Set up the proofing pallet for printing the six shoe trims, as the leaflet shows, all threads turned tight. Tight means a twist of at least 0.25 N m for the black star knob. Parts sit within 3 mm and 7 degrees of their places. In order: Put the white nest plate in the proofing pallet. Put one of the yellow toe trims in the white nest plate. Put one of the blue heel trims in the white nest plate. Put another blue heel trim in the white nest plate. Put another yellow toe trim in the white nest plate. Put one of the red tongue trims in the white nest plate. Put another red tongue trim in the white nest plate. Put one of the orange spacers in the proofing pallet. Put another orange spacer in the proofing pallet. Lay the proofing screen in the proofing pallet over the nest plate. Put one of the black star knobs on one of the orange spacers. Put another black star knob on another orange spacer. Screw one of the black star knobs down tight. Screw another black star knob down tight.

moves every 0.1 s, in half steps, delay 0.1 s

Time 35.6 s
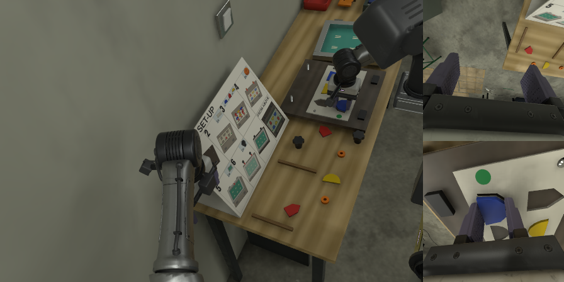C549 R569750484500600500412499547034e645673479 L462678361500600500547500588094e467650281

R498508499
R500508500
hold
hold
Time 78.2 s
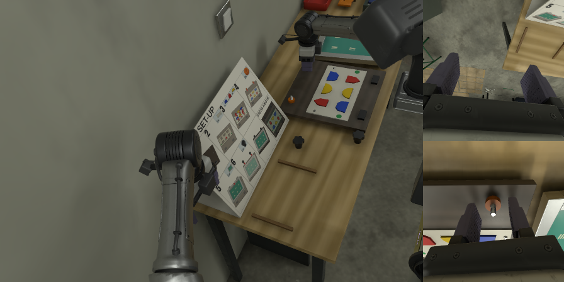C549 R550747541500600500531500595043e605686482 L461678361500600500547500588094e467650281

R599468519500506500500
R613490521500508500500
R617504522500508500500
R607508519500506500500
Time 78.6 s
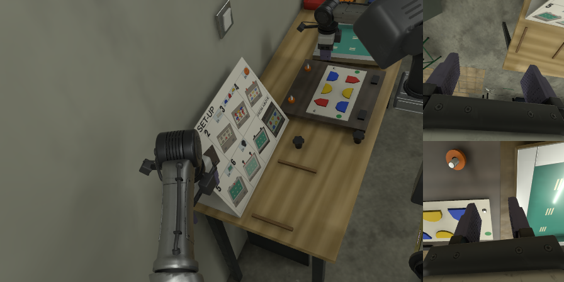C549 R570741545500600500535500594043e621681483 L462678361500600500547500588094e467650281

R593512517500504500500
R571512515500504500500
R549512510
R527508506
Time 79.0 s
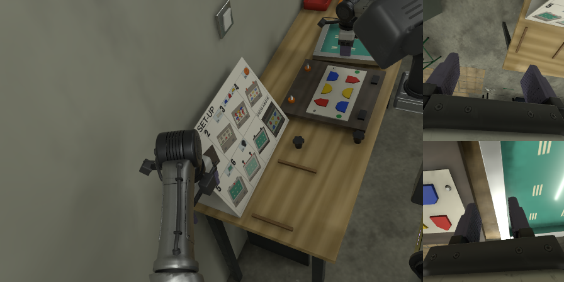C549 R588744548500600500538500592043e632679482 L462678361500600500547500588094e467650281

hold
R502500501
hold
hold
R500512500
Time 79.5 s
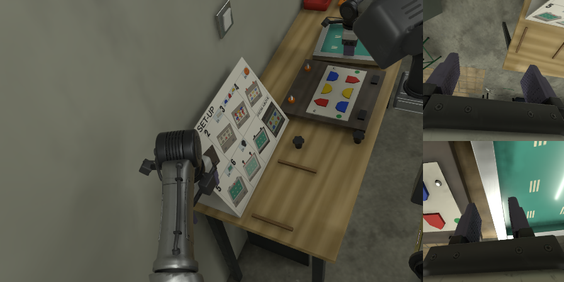C549 R590744548500600500539500592043e634679482 L462678361500600500547500588094e467650281

R502528501e491504502
R500544500
R500548500
R500542500
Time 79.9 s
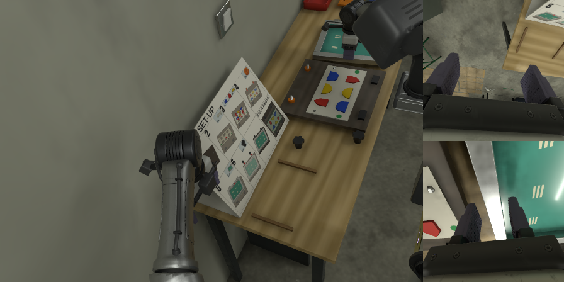C549 R590750549500600500538500592043e632680482 L462678361500600500547500588094e467650281

R500528500
hold
hold
R500500500
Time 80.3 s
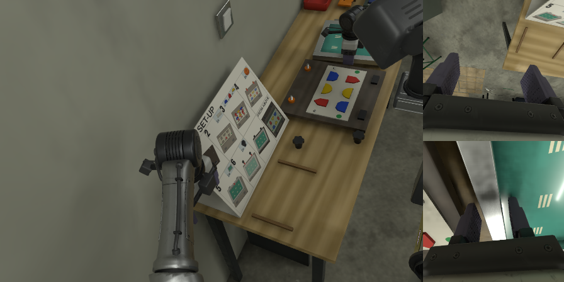C549 R590755549500600500539500592043e630683482 L462678361500600500547500588094e467650281

hold
R500500500498502499469
R500500500
R500500500500500500500
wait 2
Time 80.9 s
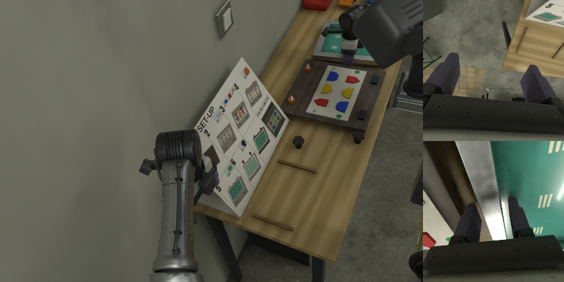C549 R590755549500600500539500592043e630683482 L462678361500600500547500588094e467650281

hold
hold
hold
R498498499
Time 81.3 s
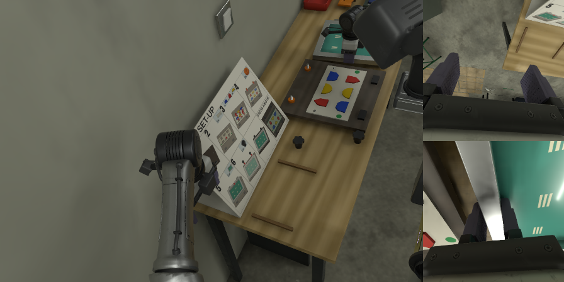C549 R590755548500600500539500592025e630683482 L462678361500600500547500588094e467650281

R498486499
R500468500
R502436499502496501500
R507412490502488499500
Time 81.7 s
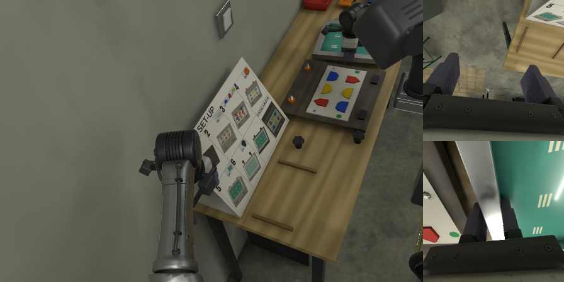C549 R590752548500600498539501592025e631682482 L461678360500600500547500588094e467650281

R509418457502472499500
R508442423502456501500
R511472399502444501500
R515488394500438500500
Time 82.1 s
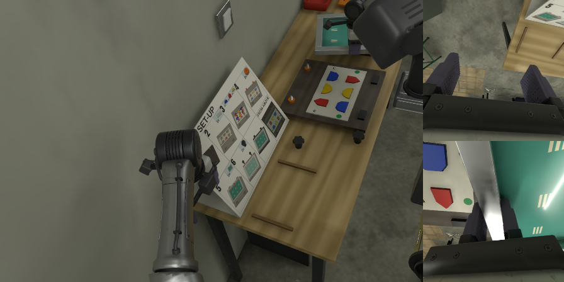C549 R592738537500600499516501599025e644673480 L462678361500600500547500588094e467650281

R518498399500434500500
R519498410502432501500
R518498418502430501500
R515498423502428501500
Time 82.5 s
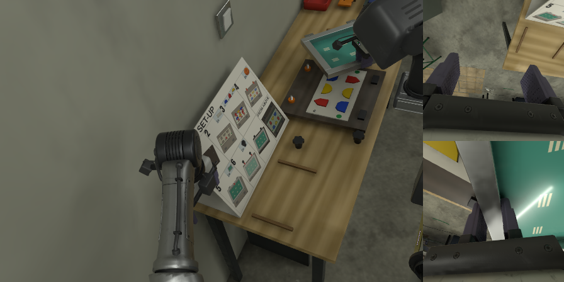C549 R595737517500600499468501595025e657664474 L462678361500600500547500588094e467650281

R508498429502430501500e533484481
R502498436502434501500e526486483
R495498440501440502500e516488488
R490498443501448502500e513490491
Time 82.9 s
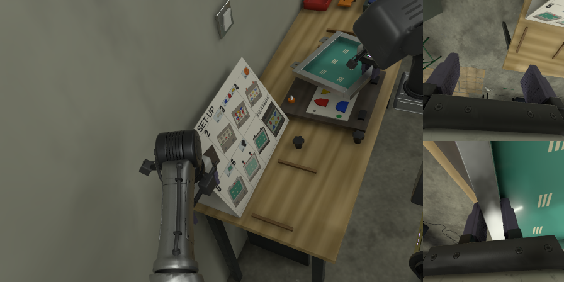C549 R597737503501600499427501568025e664660470 L462678360500600500547500588094e467650281

R484500449501462502500
R483506458501474502500
R487514473501486502500
R493512488
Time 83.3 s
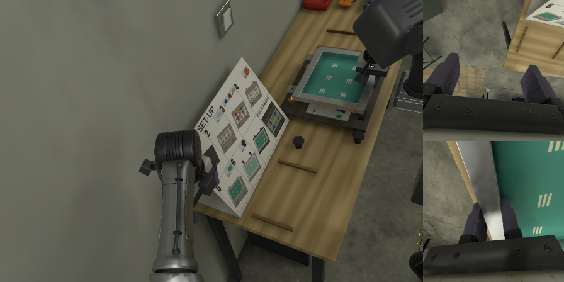C549 R594739492501600499412501547025e665659470 L462678360500600500547500588094e467649281

R497508497
hold
hold
hold
R499504504503500505500
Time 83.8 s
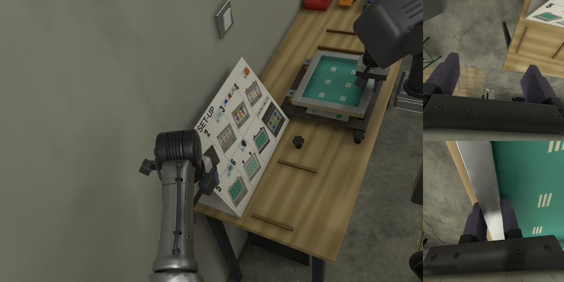C549 R593740491501600499412501547025e664660470 L462678360500600500547500588094e467649281

R499510504
R499510504
R499502502
hold
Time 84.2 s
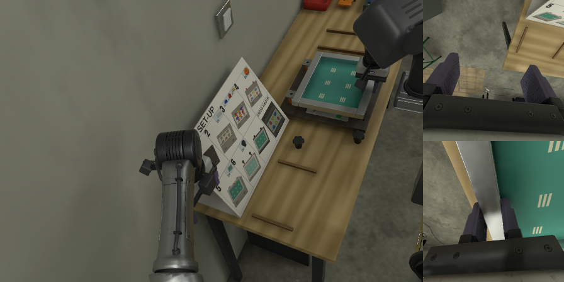C549 R593742492500600500412500547025e664660471 L462678360500600500547500588094e467649281

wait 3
R498500501
R498504501
R499508502
R499508502
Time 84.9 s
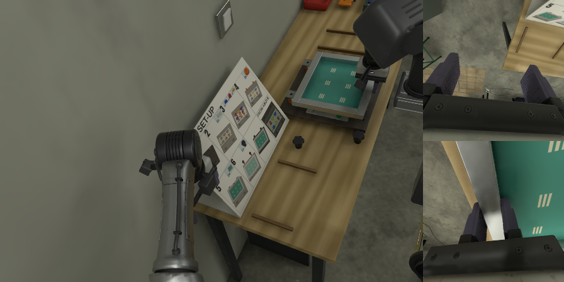C549 R593743492500600500412500547025e663660471 L462678361500600500547500588094e467649281

R499510502
R498510501
R500510500
R500508500
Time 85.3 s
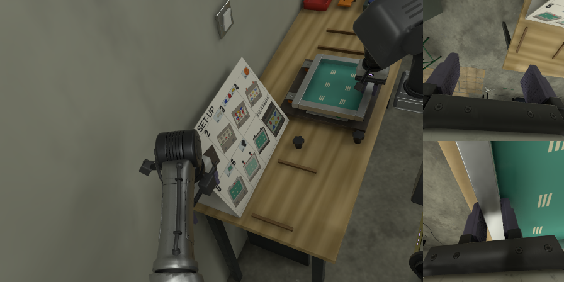C549 R593746492500600500412500547025e662661471 L462678361500600500547500588094e467649281

R500508500
R499510502
R499510502
R499506502
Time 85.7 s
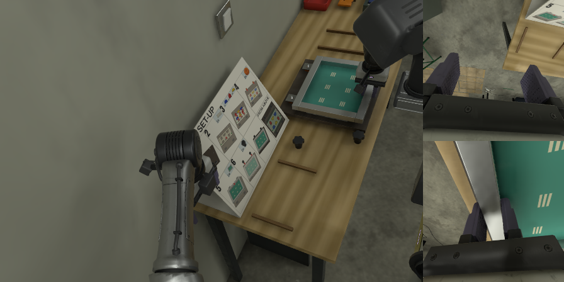C549 R593748492500600500412500547025e662662472 L462678361500600500547500588094e467649281

R500502500
hold
hold
R500502500499500498521
hold
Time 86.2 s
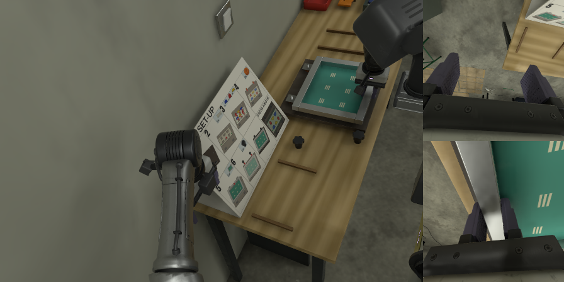C549 R593749492499600501412499547025e662662472 L462678361500600500547500588094e467649281

hold
hold
hold
R500500500
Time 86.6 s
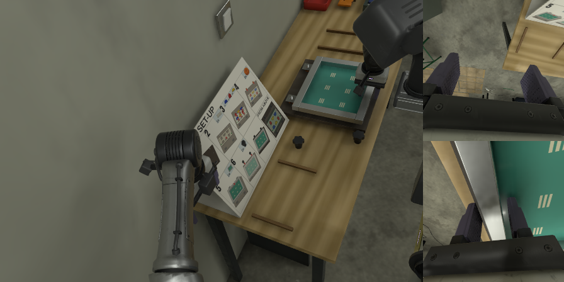C549 R593749492500600500412500547045e661662472 L462678361500600500547500588094e467650281

R500492500
R498478499
R493462488500498500500
R481450459500494500500
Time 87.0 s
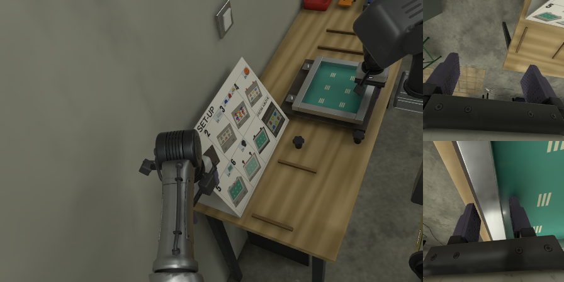C549 R593747492500600500412500547046e662661472 L462678361500600500547500588094e467649281

R467452428500488500500
R456472401500480500500
R452494388500478500500
R451508385498476499500
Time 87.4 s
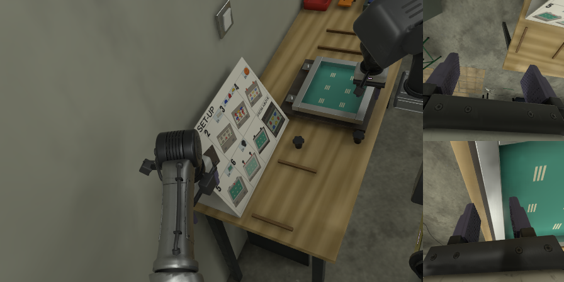C549 R587739479500600501408500539046e662660472 L462678361500600500547500588094e467649281

R455516393498478499500
R460524409499482502500
R469524430499488502500
R479520452498494499500
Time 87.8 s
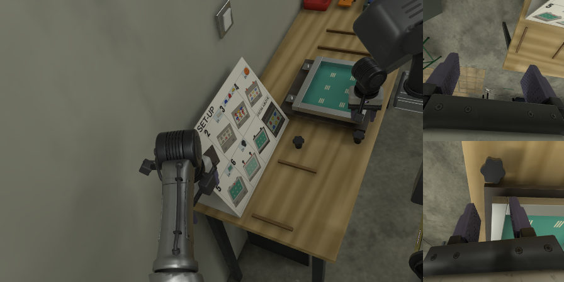C549 R578741458500600501403500525046e653668476 L462678361500600500547500588094e467649281

R489512474498496499500
R495506488
hold
hold
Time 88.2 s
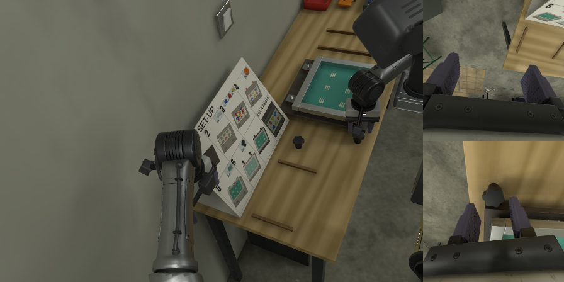C549 R575744451500600500402500522046e648673478 L461678361500600500547500588094e467649281

hold
R499514502500502500504
R501526502
R502540501500504500500
R500542500
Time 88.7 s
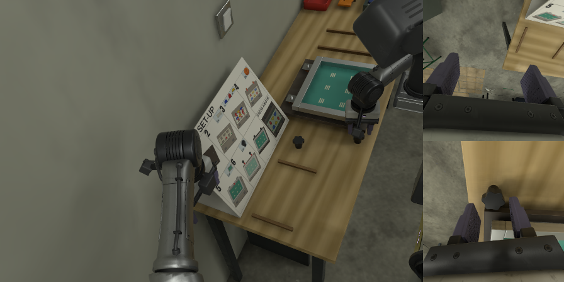C549 R575747451500600500403500522049e647674479 L462678361500600500547500588094e467649281

R500536500
R500522500
R500510500
hold
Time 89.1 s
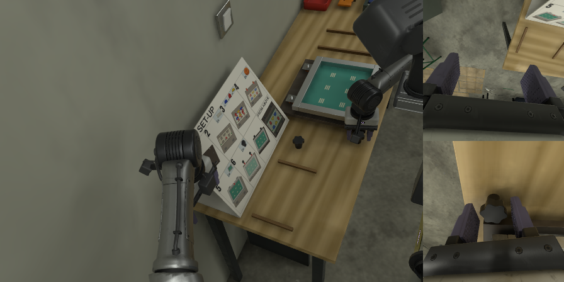C549 R575754451500600500403500524050e646677479 L462678361500600500547500588094e467649281

hold
hold
R500500500500500500476
hold
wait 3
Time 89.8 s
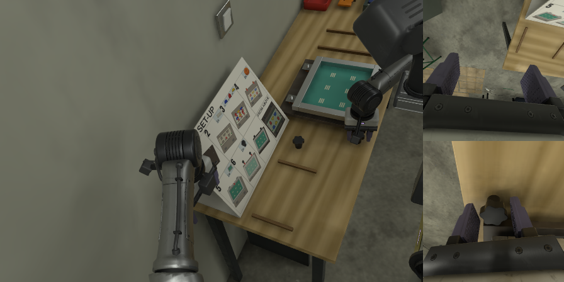C549 R575755451500600500403500524043e645677479 L462678361500600500547500588094e467649281

hold
hold
hold
R500490500
R500474500
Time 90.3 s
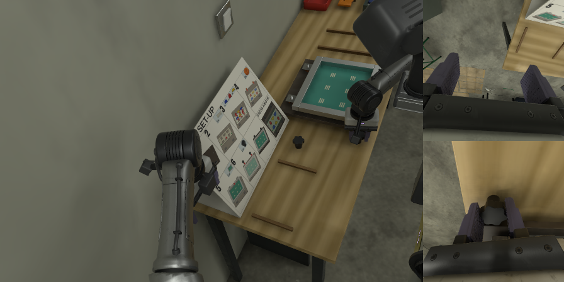C549 R575754451500600500403500524035e645677479 L462678361500600500547500588094e467649281

R499446502500504500500
R499416502500510500500
R485406516501522498500
R458418542501536498500
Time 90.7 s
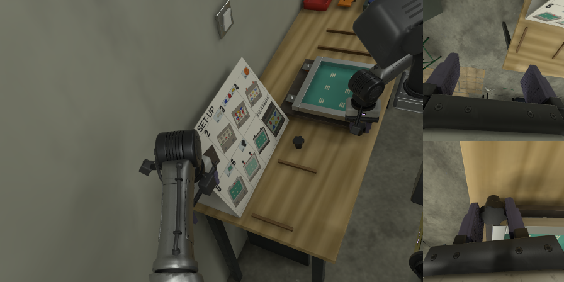C549 R575742451500600500404500528035e648673478 L462678361500600500547500588094e467649281

R431446569500548500500
R416474588500556500500
R409494594500562500500e432526519
R409500594500566500500
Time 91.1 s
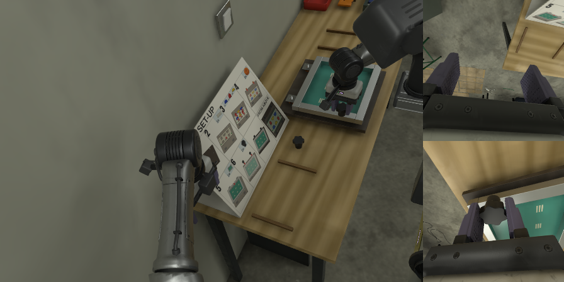C549 R561732466501600499419501559035e642674480 L462678361500600500547500588094e467649281

R409500596502566501500
R409502596502564501500
R409502596502560501500
R412502593502554501500
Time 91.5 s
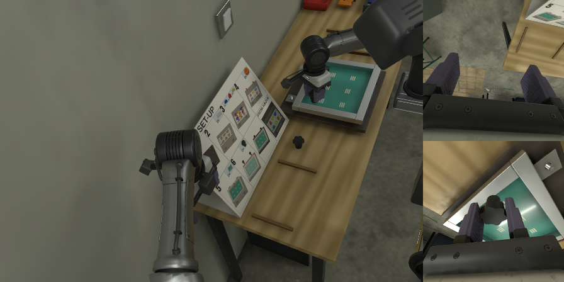C549 R543732485501600499454501589035e626679483 L462678361500600500547500588094e467650281

R424512582502544501500
R442530560502532501500
R464538535502520501500
R485534514
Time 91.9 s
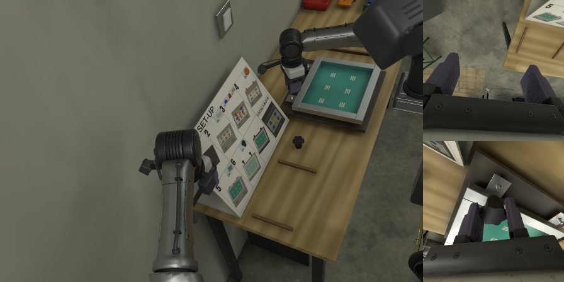C549 R529735500500600499480501598035e610684483 L461678361500600500547500588094e467650281

R498522506
hold
hold
hold
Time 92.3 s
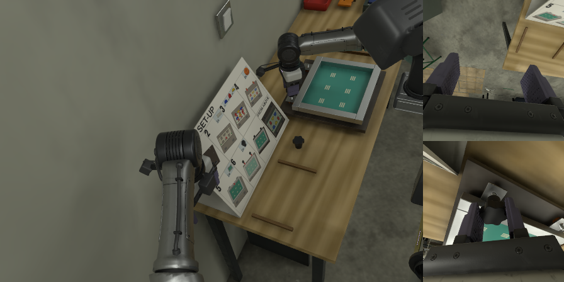C549 R528739501500600499483501598035e607686483 L462678361500600500547500588094e467650281

hold
R500502500
R498504499
R498508499
R498512499
R500512500
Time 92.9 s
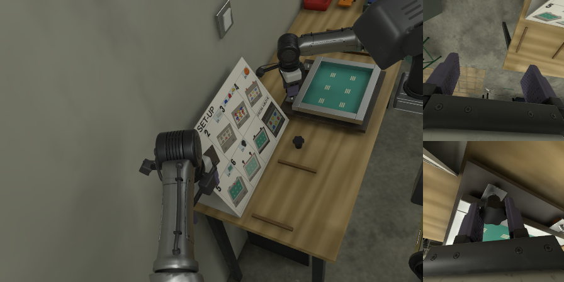C549 R528740501500600499482501598035e607686482 L462678361500600500547500588094e467650281

R500514500
R500510500
R500506500
hold
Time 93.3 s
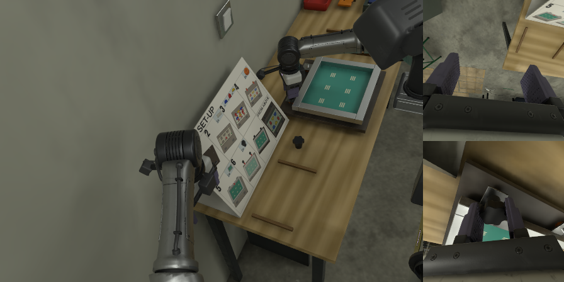C549 R528742501500600500482501598035e607687482 L462678361500600500547500588094e467650281

hold
R500500500
hold
hold
hold
R500500500500500500515
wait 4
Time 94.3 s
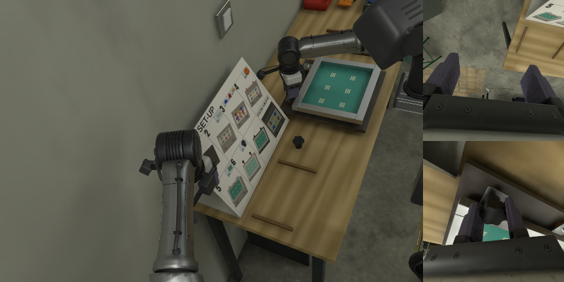C549 R528742501500600499483501598037e607687482 L462678361500600500547500588094e467650281

hold
R500498500
R499484498
R498468491
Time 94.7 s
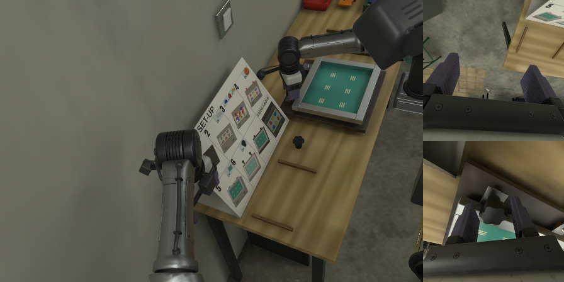C549 R528742501500600499483501598050e607687482 L462678361500600500547500588094e467650281

R498460458500506500500
R499462420500510500500
R500476387500516500500
R500494375500520500500
